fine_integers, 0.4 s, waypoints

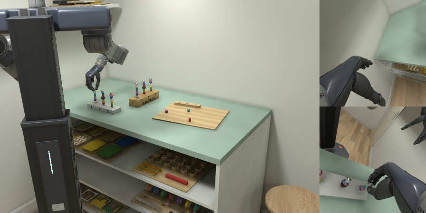R 576 -152 122, 0 0 -100, -45 89 0, 7, tips 15 35 124, 24 58 126, 6 57 125, -10 40 63, -21 39 57. L 495 182 246, 0 0 -100, -100 0 0, 96, tips 15 12 123, 21 -106 124, 4 -106 125, -13 -107 122, -28 -104 102. Base. Camera -1255 -245 683, 92 -15 -36, -17 -98 -2
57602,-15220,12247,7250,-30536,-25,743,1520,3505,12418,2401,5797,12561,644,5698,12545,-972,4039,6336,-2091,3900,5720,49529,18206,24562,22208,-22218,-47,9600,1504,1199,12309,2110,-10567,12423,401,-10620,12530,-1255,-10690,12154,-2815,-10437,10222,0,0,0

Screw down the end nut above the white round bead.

57516,-15262,12240,1430,-31421,86,0,1621,4393,12123,2293,5397,12358,624,5294,12399,-965,4036,5863,-2075,3938,5348,49482,18202,24580,22207,-22223,-23,9600,1504,1199,12309,2110,-10567,12423,401,-10620,12530,-1255,-10690,12154,-2815,-10437,10222,-63,-55,-5
